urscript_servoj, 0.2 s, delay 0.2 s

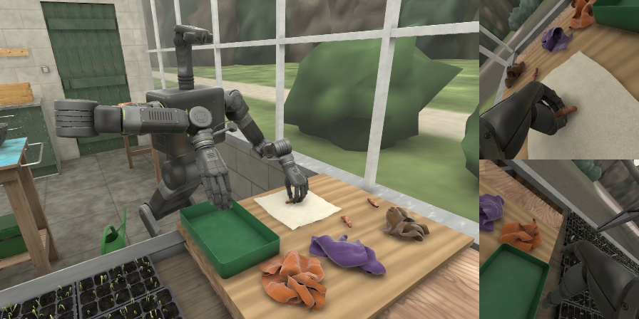R joints 117 55 -112 129 -117 83 -83, 435 -232 996, 0 0 -100, 93 -36 0, 96, tips 15 -12 123, 21 106 124, 4 106 125, -13 107 122, -28 104 102. L joints 9 34 -22 123 24 -77 20, 406 193 791, 0 0 -100, -96 28 0, 12, tips 15 -31 124, 21 -58 125, 4 -59 125, -12 -54 122, -27 -56 109. Torso joints 282. Base. Camera 983 -700 1379, -66 66 -36, 72 69 -4
servoj([2.0476, 0.9633, -1.9533, 2.2454, -2.0462, 1.4504, -1.4535]) # right
rq_move(0) # right
set_thumb([0.015, -0.012, 0.123]) # right
set_index([0.021, 0.106, 0.124]) # right
set_middle([0.004, 0.106, 0.125]) # right
set_ring([-0.013, 0.107, 0.122]) # right
set_little([-0.028, 0.104, 0.102]) # right
servoj([0.1636, 0.5953, -0.3783, 2.1518, 0.4204, -1.3413, 0.3524]) # left
rq_move(222) # left
set_thumb([0.015, -0.031, 0.124]) # left
set_index([0.021, -0.058, 0.125]) # left
set_middle([0.004, -0.059, 0.125]) # left
set_ring([-0.012, -0.054, 0.122]) # left
set_little([-0.027, -0.056, 0.109]) # left
set_torso([0.282])
set_base([0.000, 0.000, 0.0000])

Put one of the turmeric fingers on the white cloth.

rq_move(226) # left
set_base([0.000, 0.000, 0.0006])
